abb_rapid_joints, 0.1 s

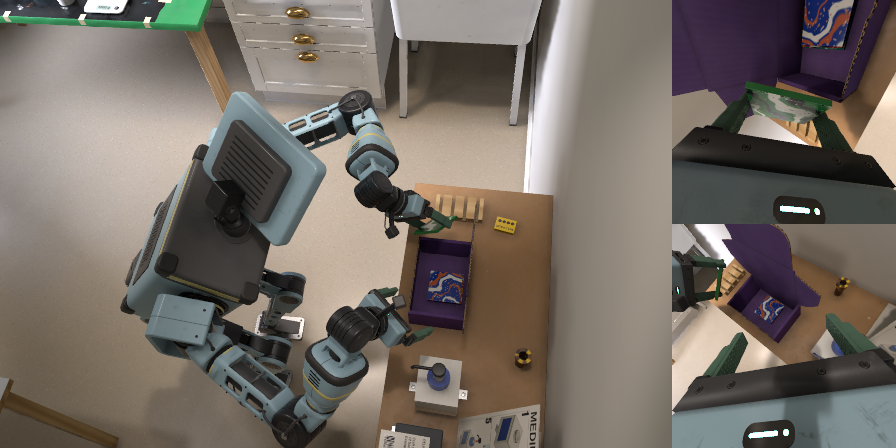R joints 117 31 -33 98 -102 99 9, 596 -151 274, 48 52 -71, 74 -67 1, 110. L joints 130 34 -76 110 -124 91 -30, 617 133 160, 71 0 -71, -69 20 -69, 84. Torso joints 263. Base. Camera 703 -642 1615, -20 45 -87, 97 19 -13
T_ROB_R: MoveAbsJ [116.9,31.1,-33.2,98.0,-102.4,98.6,8.5], vmax, fine, tool0;
T_ROB_R: g_MoveTo 110.0;
T_ROB_L: MoveAbsJ [130.4,34.5,-76.4,110.4,-124.2,91.2,-30.1], vmax, fine, tool0;
T_ROB_L: g_MoveTo 84.2;
Set_torso [262.8];
Set_base [0.0,0.0,0.0];

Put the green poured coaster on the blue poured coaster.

T_ROB_R: MoveAbsJ [117.0,31.1,-33.1,98.0,-102.4,98.7,8.5], vmax, fine, tool0;
T_ROB_L: MoveAbsJ [133.3,29.9,-80.5,107.2,-121.7,89.6,-50.6], vmax, fine, tool0;
T_ROB_L: g_MoveTo 76.2;
Set_base [0.1,0.0,0.0];
